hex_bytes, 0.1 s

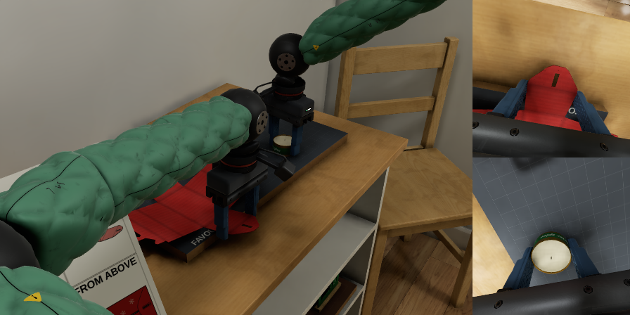R 116 580 1013, 0 100 0, -71 0 70, 51. L 9 580 737, 0 100 0, -63 -1 -78, 69. Camera 1410, 1 52 85, 100 -1 0

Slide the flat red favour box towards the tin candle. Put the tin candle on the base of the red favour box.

7FA8087838008018399818047EF7FC80080080061C
